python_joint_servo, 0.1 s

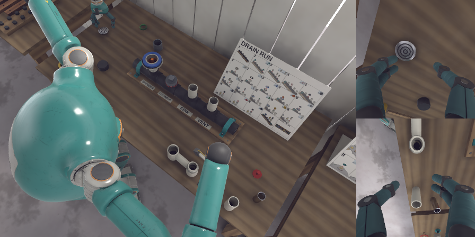R joints 100 91 -59 121 102 -92 25, 442 -286 166, 1 0 -100, 86 51 1, 67, tips 0 -43 145, 12 42 146, -12 41 146. L joints 104 136 -112 90 -66 64 -62, 219 699 74, 0 0 -100, 87 -49 0, 75, tips 0 47 146, 12 -45 147, -12 -45 147. Torso joints 353. Base. Camera 250 -474 1101, 15 43 -89, 95 -32 1
right.servo_j([1.753, 1.592, -1.026, 2.109, 1.774, -1.605, 0.430])
right.gripper.move(0.067)
right.move_thumb(0.000, -0.043, 0.145)
right.move_index(0.012, 0.042, 0.146)
right.move_middle(-0.012, 0.041, 0.146)
left.servo_j([1.820, 2.379, -1.956, 1.565, -1.155, 1.109, -1.081])
left.gripper.move(0.075)
left.move_thumb(0.000, 0.047, 0.146)
left.move_index(0.012, -0.045, 0.147)
left.move_middle(-0.012, -0.045, 0.147)
torso.move(0.353)
base.move(0.000, 0.000, 0.000)

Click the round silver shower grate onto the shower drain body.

right.gripper.move(0.068)
left.servo_j([1.838, 2.362, -2.034, 1.471, -1.109, 1.081, -1.187])
left.move_thumb(0.000, 0.047, 0.145)
left.move_middle(-0.012, -0.046, 0.147)
